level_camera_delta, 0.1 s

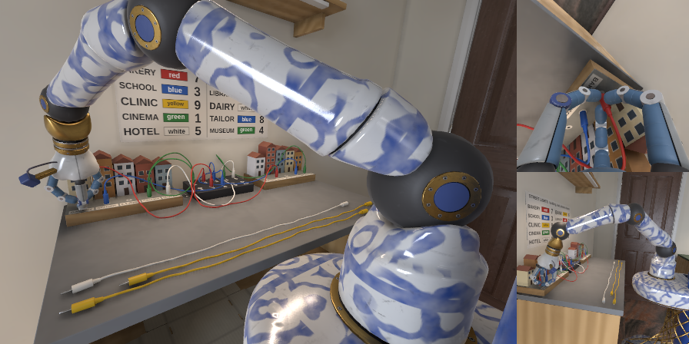R -428 233 546, -22 93 28, -66 -35 66, 9, tips 0 -12 142, 11 4 133, -14 5 133. Base. Camera 279, 1 25 97, 100 -4 0

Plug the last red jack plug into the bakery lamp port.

R500497501497500498504t500497500i501501500m498501500 B500500500
